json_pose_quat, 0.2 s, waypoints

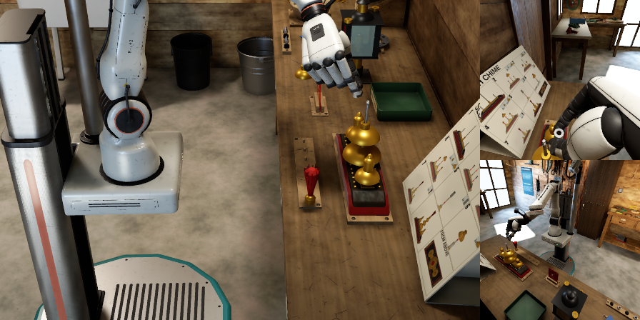R 634 -21 268, 53 -11 -84, -21 -98 -1, 1, tips 21 51 176, 22 82 178, 9 64 89, -15 60 80, -31 59 72. Base. Camera 325 -1452 1040, 1 82 -57, 100 -2 -1
{"arm": {"position": [0.634, -0.021, 0.268], "rotation": [0.026, 0.953, -0.103, 0.282], "gripper": 0.001, "thumb": [0.021, 0.051, 0.176], "index": [0.022, 0.082, 0.178], "middle": [0.009, 0.064, 0.089], "ring": [-0.015, 0.060, 0.080], "little": [-0.031, 0.059, 0.072]}, "base": [0.000, 0.000, 0.000]}

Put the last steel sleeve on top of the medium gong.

{"arm": {"position": [0.654, -0.021, 0.268], "thumb": [0.022, 0.065, 0.172], "index": [0.024, 0.068, 0.173], "ring": [-0.014, 0.060, 0.080], "little": [-0.030, 0.059, 0.073]}}
